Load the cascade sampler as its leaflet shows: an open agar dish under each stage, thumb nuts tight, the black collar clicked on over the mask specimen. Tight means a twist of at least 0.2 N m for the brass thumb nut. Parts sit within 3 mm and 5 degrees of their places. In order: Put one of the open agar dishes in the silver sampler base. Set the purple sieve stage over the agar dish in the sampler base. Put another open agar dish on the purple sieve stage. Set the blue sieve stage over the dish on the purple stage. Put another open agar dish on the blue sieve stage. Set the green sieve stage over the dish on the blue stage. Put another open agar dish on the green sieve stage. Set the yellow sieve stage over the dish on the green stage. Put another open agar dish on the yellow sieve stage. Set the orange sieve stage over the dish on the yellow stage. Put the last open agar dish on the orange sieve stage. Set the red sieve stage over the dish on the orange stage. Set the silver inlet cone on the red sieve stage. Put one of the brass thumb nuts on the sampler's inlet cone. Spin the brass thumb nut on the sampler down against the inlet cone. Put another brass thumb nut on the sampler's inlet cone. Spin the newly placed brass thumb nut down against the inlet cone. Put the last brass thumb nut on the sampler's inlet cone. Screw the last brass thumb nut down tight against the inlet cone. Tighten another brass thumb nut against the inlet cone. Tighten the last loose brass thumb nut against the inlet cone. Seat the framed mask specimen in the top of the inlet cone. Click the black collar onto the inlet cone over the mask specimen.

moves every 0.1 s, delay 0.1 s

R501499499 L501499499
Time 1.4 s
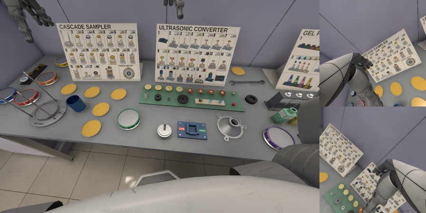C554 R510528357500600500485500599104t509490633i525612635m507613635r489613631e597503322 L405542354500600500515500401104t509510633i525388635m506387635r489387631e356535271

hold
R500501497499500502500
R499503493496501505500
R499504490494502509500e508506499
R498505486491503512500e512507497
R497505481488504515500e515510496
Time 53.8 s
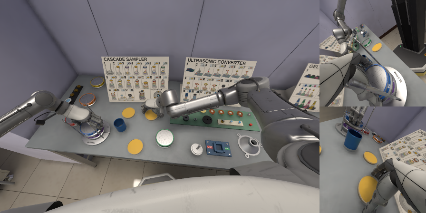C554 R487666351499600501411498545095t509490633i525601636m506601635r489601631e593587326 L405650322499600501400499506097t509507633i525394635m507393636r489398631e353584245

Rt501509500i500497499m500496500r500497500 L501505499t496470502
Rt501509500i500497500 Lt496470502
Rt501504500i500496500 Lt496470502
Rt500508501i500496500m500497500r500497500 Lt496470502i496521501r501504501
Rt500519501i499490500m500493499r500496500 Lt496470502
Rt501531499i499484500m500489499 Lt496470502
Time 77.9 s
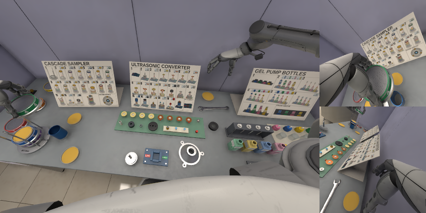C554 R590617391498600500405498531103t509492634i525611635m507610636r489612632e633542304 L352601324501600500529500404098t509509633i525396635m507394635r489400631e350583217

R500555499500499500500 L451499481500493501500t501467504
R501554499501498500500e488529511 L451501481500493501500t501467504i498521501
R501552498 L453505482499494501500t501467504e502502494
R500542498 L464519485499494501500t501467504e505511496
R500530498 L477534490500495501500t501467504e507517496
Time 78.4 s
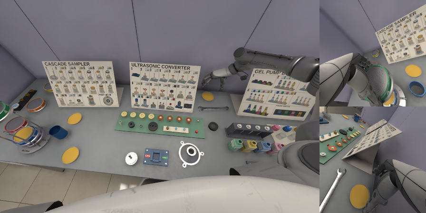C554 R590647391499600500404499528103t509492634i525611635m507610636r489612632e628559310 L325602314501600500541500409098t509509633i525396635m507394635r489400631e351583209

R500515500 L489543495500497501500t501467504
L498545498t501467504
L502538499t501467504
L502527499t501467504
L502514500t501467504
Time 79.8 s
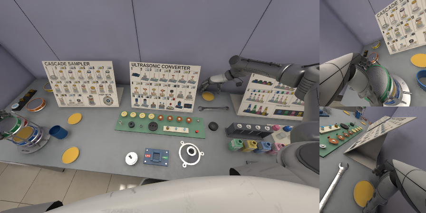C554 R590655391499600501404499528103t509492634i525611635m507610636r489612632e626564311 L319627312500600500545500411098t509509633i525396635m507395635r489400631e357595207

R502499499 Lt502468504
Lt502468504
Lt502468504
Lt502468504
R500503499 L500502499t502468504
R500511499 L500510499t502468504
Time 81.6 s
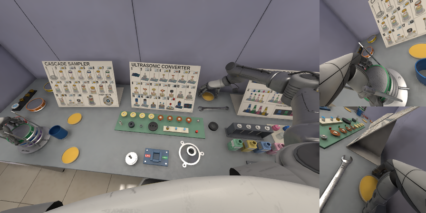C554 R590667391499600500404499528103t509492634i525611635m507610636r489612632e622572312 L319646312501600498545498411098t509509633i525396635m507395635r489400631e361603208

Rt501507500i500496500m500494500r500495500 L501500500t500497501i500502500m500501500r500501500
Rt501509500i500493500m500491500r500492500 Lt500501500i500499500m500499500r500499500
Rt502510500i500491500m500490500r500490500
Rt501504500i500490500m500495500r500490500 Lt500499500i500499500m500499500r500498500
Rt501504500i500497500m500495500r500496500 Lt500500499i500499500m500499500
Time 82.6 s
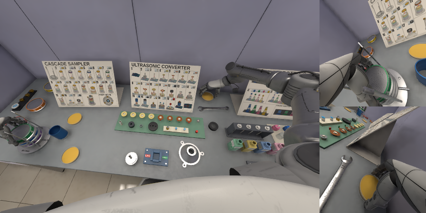C554 R590667391498600500404498528079t511505634i525600636m507601636r489597632e622572312 L319646312501600499545498411104t508516630i525389635m507388635r488393631e361603208

Rt501523498i499487500m500491499 Lt500498501r500493499
Rt501523499m500491500r500496500 Lt500498501
Rt501524499 Lt500498502
Rt501524499
Rt501524499 Li500498499
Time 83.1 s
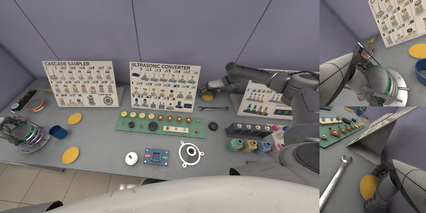C554 R590667391499600500404499528079t511505634i525599636m507601635r488596632e622572312 L319646312501600499545498411104t508513632i525388635m507386634r488385630e361603208

R501494499t501524499 L501495499
R501484499t501524499 L501485499
R500470499t500524499e508478498 L500473499t500499500
R500455499500501500500t500524499 L500460499
R501445499t500524499 L500451499
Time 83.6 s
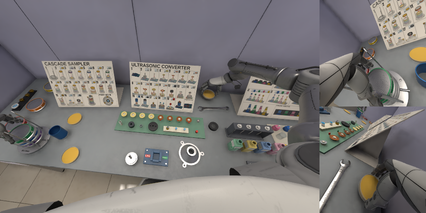C554 R590658391499600501404499528079t511505634i525599636m507601635r488596632e624567311 L319638312500600499545499411104t509511632i525391636m507386634r488385630e360600207

R501442499500501500500t500524499r501497500 L501447499
R500443498499502500500t500524499e510468493 L501448499500501500500
R498443497499502500500t500524499e509467493 L500452500500505500500
R495443494500502500500t500524498e509469491 L501458505500509499500
R490445488500502500500t500524498e509468488 L503466513500513499500
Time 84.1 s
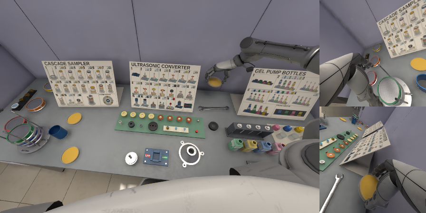C554 R590627390500600500405499531079t511505634i525599636m507601635r489596632e632549306 L319612313500600499541499409104t509511632i525391636m507386634r488385630e353588208

R484451480t500524499 L506476521500516500500
R477458473499502501500t500524499 L507486529500518500500
R472467467499502501500t500524499 L508494533501518500500
R468476462499502500500t500524499 L509498535501518500500
R469485462t500524498 L509499535501517500500
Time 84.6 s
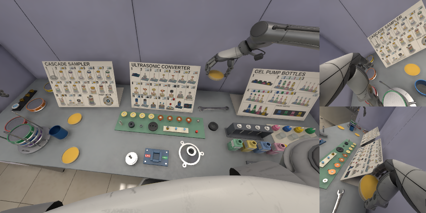C554 R578606378500600500406500535079t511505634i525599636m507601635r489596632e638534296 L323604327500600498511498401104t509511632i525391636m507386634r488385630e348578220

R475493469500501501500t500524498i498488500 L509499535502517500500
R483498479t500524499 L509499535502518500500
R492500490t500524499 L509499535501517500500
Rt500524499 L509499533501516500500
R501500499t500524499 L508499528501514500500
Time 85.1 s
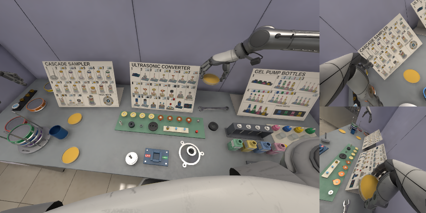C554 R568603366500600500407500536079t511505634i525599635m507601635r489596632e641529290 L327604346501600499479499402104t509511632i525391636m507386634r488385630e349576242

Rt500524499 L506498519501510501500
Rt500524499 L504498508501505501500
Rt500524499
Rt500524499
Rt500524499
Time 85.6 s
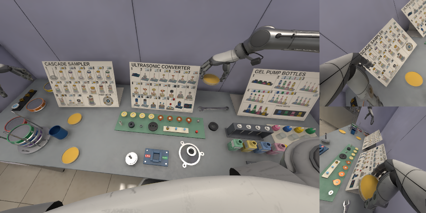C554 R568603366500600500407499536079t511505634i525599635m507601635r489595632e641529289 L329604353500600500466500406104t509511632i525391636m507386634r488385630e352575253

Rt500524499
Rt500524499
R501500500t500524499 L500499499
Rt500524499
Rt500524499
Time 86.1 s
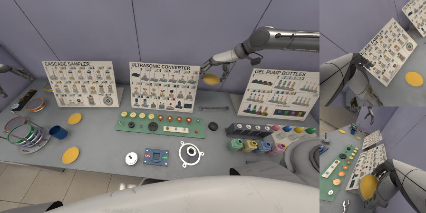C554 R568603366500600500407500536079t511505634i525599635m507601635r489595632e640529289 L329604353500600500467500406104t509511632i525391636m507386634r488385630e352575253

Rt499524499
Rt499524499
Rt499524499
Rt499524499
Rt499524499
Rt499524499 B499503498
Rt499524499 B498509494
Rt499524498 B496517490
Rt499524498 B494524486
Rt499524499 B493530482
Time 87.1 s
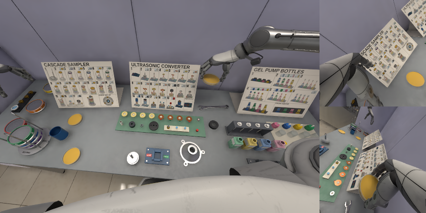C554 R568604366499600500407499536079t511505634i525599635m507601635r489595632e640529290 L328603353499600500467500406104t509511632i525391636m507386634r488385630e351575252

Rt499524499 B491537478
Rt499524499 B490542475
Rt499524499 B489548472
Rt499524499 B488553469
Rt499524498 B487558466
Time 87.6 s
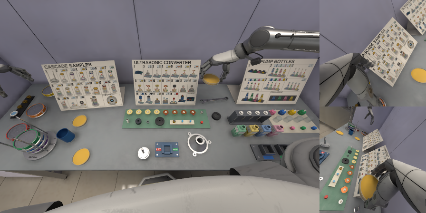C554 R568603366499600500407499536079t511505634i525599635m507601635r489595632e642529292 L328603353500600500467500406104t509511632i525391636m507386634r488385630e353575252

Rt499524498 B487562463
Rt499524498 B486565461
Rt499524499 B485568460
Rt499523499 L500500499 B485570459
Rt499523499 B485571458
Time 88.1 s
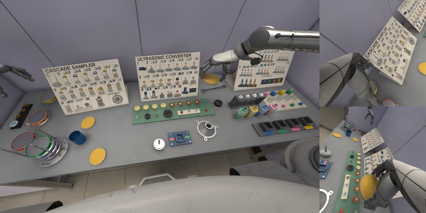C554 R568603366499600500407499536079t511505634i525599635m507601635r489595632e640530289 L329604353500600500467500406104t509511632i525391636m507386634r488385630e351575253

Rt499524499 B484572457
Rt499524499 B484573457
Rt499524499 B485572457
Rt499524499 B485571458
Rt499524498 B485568460
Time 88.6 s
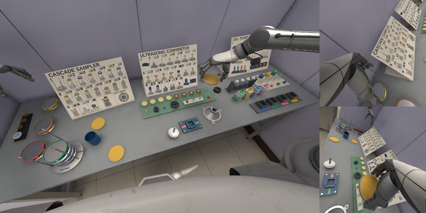C554 R568603367500600500407499536079t511505634i525599635m507601635r489595632e643530294 L329604353500600500467500406104t509511632i525391636m507386634r488385630e355575252

Rt498524498 B486565461
Rt498524499 B487562463
Rt498524499 B487558466
Rt498524499 B487553469
Rt498524498 B489548471
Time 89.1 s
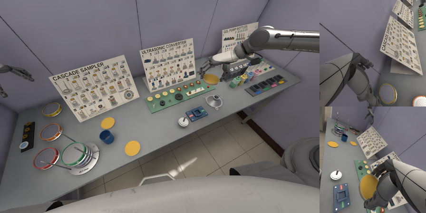C554 R569603367500600500407500536079t511505634i525599635m507601635r489595632e643530293 L329604353500600500467500406104t509511632i525390636m507386634r488385630e354575252

Rt498524498m501492500 B490543474
Rt498524498 B491537478
Rt498523499i498487501 B493531482
Rt498523499 B495524486
Rt498523498 B496517490
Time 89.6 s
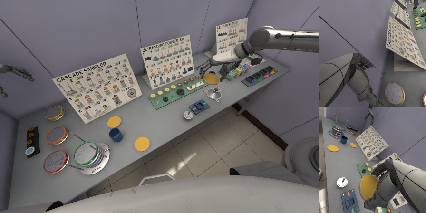C554 R569603367500600500407500536079t511505634i525599636m507601636r489595632e642530291 L329604353500600500467500406104t509511632i525390636m507386634r488385630e353575253

Rt498523498 B497510494
Rt498524498
Rt498523498
Rt498523498
Rt498523498
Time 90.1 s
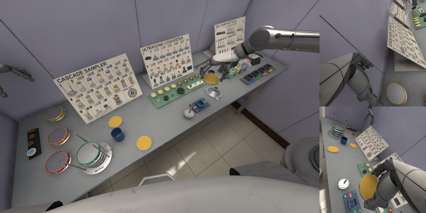C554 R569603366500600500407500536079t511505634i525599636m507601636r489595632e641530290 L329604353500600500467500406104t509511632i525390636m507386634r488385630e352575253

Rt498523498
Rt498523498
Rt498523498m500491499
Rt498523498
Rt498523499
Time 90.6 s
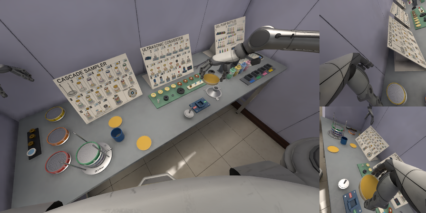C554 R568603366500600500407500536079t511505633i525599636m507600635r489595632e641530290 L329604353500600500467500406104t509511632i525390636m507386634r488385630e352575253

Rt498524499m500492500
Rt498524499
Rt498524499i499488500
Rt498524498
Rt498524498
Rt498524498
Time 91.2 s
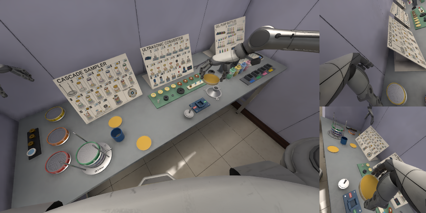C554 R568603366500600500407500536079t511505634i525598636m507600636r489595632e641529289 L329604353500600500467500406104t509511632i525390636m507386634r488385630e352575253

Rt498524499
Rt498524499
Rt498524498
Rt498524498
Rt498524498
Rt498524498
Rt498524498
Rt498524499
Rt498524499
Rt498524498i498488500r501497500
Rt498524498
Rt498524498
Rt498524499
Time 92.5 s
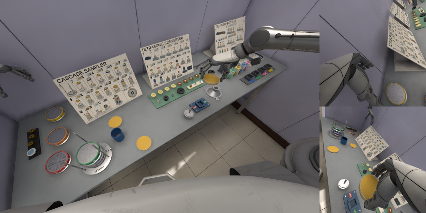C554 R568603366500600500407500536079t511505634i525599636m507600636r489595632e640529289 L329604353500600500467500406104t509511632i525390636m507386634r488385630e352575253

Rt498524499
Rt498524499
Rt498524499
Rt498524498
Rt498524498
Rt498524498
Rt498524499 Lt500498501i500498500m500502501r500502501
R492499497500499500500t498524499 L501505499t500502499i500495498m500499499r500499500
R479499495500497500500t498524499 L501515499t500504498i500493497m500496498r500496498
R469499494500496500500t498524498 L501528499i500494497
R463499494500495500500t498524498 L500539499
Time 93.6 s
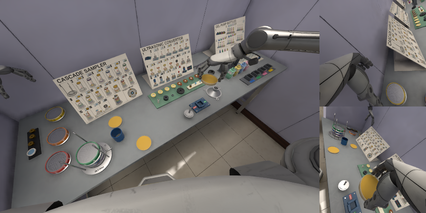C554 R566603366500600500406500535079t511505634i525599636m507600636r489595632e639530291 L329606353500600500467500406104t509511632i525387634m507386634r488385630e352577253

R457499492501494500500t498524498 L501546499
R451499488501493501500t498524498e483507527 L501548499
R448499486500492501500t498524499e480506529 L501548499
R447499485500492501500t498524499e478507530 L502547499
R447500484500493500500t498524499e475509531 L502548498500499500500
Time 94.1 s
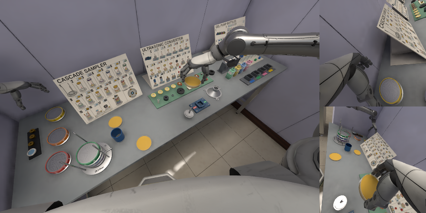C554 R543603362500600500403500525079t511505634i525599636m507600636r489595632e632533303 L329629353500600500467500406104t508515630i525382632m507382633r488382628e356588252

R448499483500493500500t498524498e473510531 L502546499
R449499481500492501500t498524498e471510530 L502537499
R449499480501492501500t498524498e469509529 L501525499
R450500478501493501500t498524498e466508528 L501514499
R450499477500493501500t498524499
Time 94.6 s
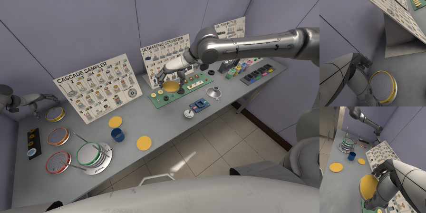C554 R512604352500600500400500509079t511505634i525599636m507600636r489595632e618538319 L329653353501600500467500405104t508515630i525382632m507382633r488382628e361596254

R451499476500492501500t498524499
R451499475500492501500t498524499
R453500474500493501500t498524498
R454499473500493501500t498524498e456506520
R454499471500492501500t498524498e454505518 Le502500503
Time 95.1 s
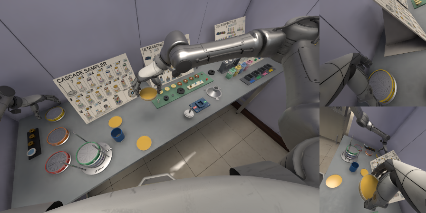C554 R485603340500600500400500495079t511505634i525599636m507600636r489595632e598542333 L330654353500600500467500405104t508515630i525382632m507382633r488382628e362596254

R454499469500492501500t498524498e454506516
R455500468500493501500t498524498e452508513 Le500503502
R456497468501493501500t498524499
R458501465500492501500t498523499
R458498466500492501500t498523499
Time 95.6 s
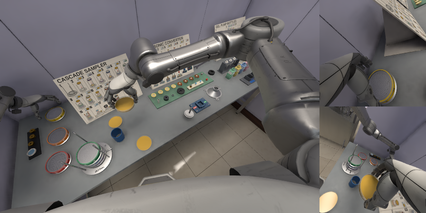C554 R460603325500600500402500482079t511505634i525599635m507601636r489595632e572544341 L330654353500600500467500405104t508515630i525382632m507382633r488382628e362596254

R459499464500493501500t498524498
R460499463500493501500t498524498
R460499462500492501500t498524498
R461499462500492501500t498524499
R463499461500493502500t498524499e451500491
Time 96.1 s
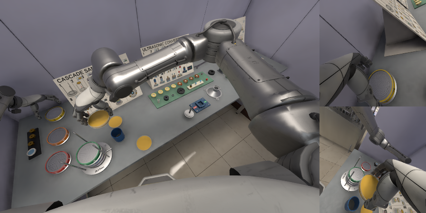C554 R440603308500600499405500469079t511505634i525599635m507600636r489595632e545546341 L330654353500600500467500405104t508515630i525382632m507382633r488382628e362596254

R464500460500493502500t498524499e451499488
R468509463500493501500t499524498e455507486
R473522468500493501500t499524498e463518486
R484535480500495501500t499524498
R495544492t499524499
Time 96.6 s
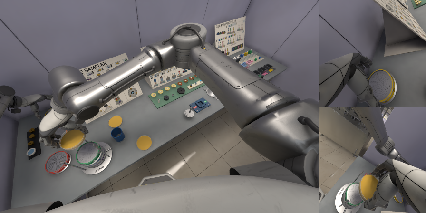C554 R419608287500600499411500455079t511505634i525599635m507600636r489595632e521548335 L330654353500600500467500405104t508515630i525382632m507382633r488382628e362596254

R501541499t499523499
R503532500t499523499r500497500 L502498499
R502519499t499524498
Rt499524498
Rt499524498
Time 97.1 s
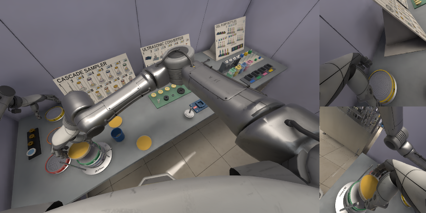C554 R417626285499600499412499453079t511505634i525599635m507600636r489595632e518562332 L330654353500600500467500405104t508515630i525382632m507382633r488382628e362596254

R502499500t499524499
Rt499523499
Rt499523499
Rt499524499
Rt499524499
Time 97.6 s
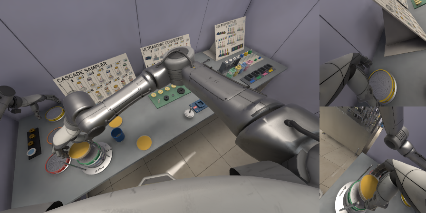C554 R417627285499600499411499454079t511505634i525599635m507600636r489595632e519562333 L330654353500600500467500405104t508515630i525382632m507382633r488382628e362596254

R501499498t499524498
R501498498t499524498 L502497498
Rt499524498
Rt499524499
Rt498523499
Rt498523499
R502503499t499524498 L501501499
R503513499500499500500t499524498 L502508499
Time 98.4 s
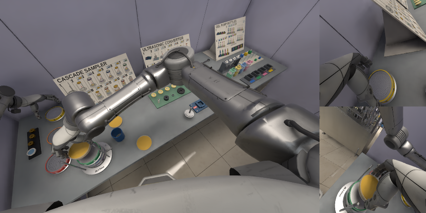C554 R417626285499600499411499454079t511505634i525599635m507600636r489595632e519562333 L330654353500600500467500405104t508515630i525382632m507382633r488382628e362596254

R503523499t499524498 L502516499500500501500
R503527500t498524499 L502520499
R504525500500500501500t498523499 L501519499
R503518499t498524499 L501514499
R502511498t498524498 L502508499
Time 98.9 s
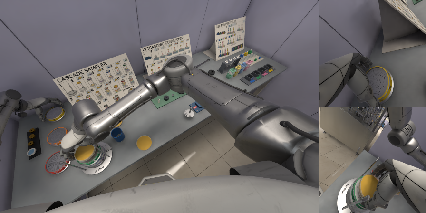C554 R418637285499600499412499453079t511505634i525599635m507600636r489595632e520570331 L330662353500600500467500405104t508515630i525382632m507382633r488382628e364599256

R501505498t498524498
Rt498524498
Rt498524498 L501498499
Rt498524499
Rt499515500i499492501m500494500r500498500 Lt500497502i500503502m500503502r500502501
Rt500504500i500498500m500499500r500499500 Lt501494503i500506503m500506503r500505503
